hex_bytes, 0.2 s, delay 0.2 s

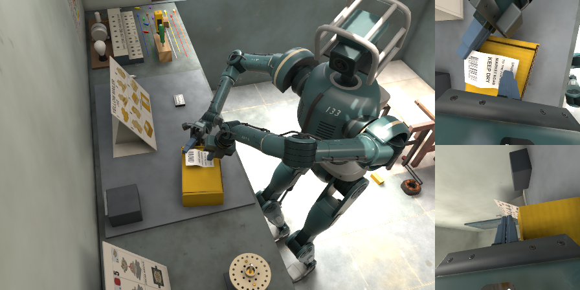R -105 1032 901, -46 -4 -89, -5 100 -1, 0. L -9 1044 880, -36 91 19, 93 35 7, 0. Base. Camera 1148, 1 74 67, 100 -2 0

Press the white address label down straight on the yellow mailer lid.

800800800800800800E40800800800800800800FF9800800800
